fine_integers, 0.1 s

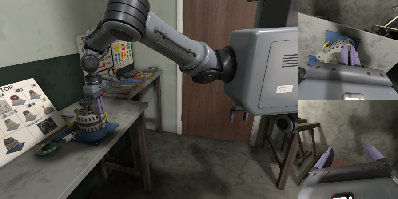R 480 -203 645, 0 0 -100, 0 100 0, 94. L 116 674 986, 1 0 -100, -94 35 -1, 9. Base. Camera -547 474 1288, 92 -3 -38, -6 -100 -7
48003,-20303,64501,1,31415,0,9400,11640,67413,98602,-17885,25799,-93,913,0,0,0

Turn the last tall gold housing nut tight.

47999,-20297,64518,1,31416,0,9400,11571,67395,98603,-17662,25959,-86,6,-6,3,1
